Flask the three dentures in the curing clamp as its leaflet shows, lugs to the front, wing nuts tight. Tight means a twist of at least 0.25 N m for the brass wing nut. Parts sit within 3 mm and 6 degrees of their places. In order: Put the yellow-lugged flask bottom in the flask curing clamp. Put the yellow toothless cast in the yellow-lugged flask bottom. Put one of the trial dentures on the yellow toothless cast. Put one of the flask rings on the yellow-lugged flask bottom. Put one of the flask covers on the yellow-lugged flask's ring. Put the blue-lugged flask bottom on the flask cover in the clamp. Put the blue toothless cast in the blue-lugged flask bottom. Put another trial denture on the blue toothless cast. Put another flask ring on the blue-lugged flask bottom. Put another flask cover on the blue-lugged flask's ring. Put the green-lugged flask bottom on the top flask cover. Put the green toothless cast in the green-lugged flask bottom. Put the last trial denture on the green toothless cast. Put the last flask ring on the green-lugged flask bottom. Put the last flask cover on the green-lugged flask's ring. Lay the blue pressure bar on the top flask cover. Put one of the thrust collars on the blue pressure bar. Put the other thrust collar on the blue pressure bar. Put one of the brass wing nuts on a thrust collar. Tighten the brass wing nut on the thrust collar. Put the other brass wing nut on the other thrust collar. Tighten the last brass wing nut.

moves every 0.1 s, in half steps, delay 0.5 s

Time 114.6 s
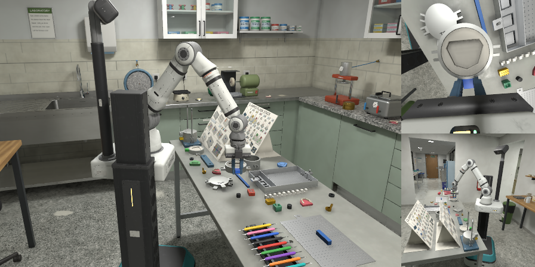C518 R544645570501600499600499498022e490515595

R460458620504522500500
R460460620504524500500
R460460620504524500500
R461460622504524501500
R460462624502524501500
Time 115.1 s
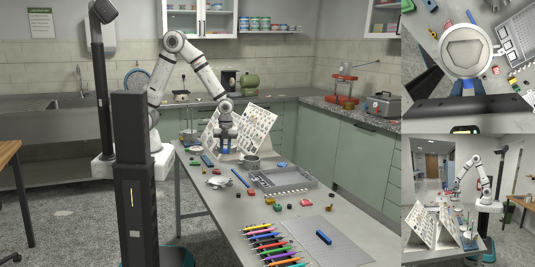C518 R532633601500600498597500477022e474503612

R460464624503524499500
R459466623504524500500
R460466624504524500500
R463470616504522501500
R477480575
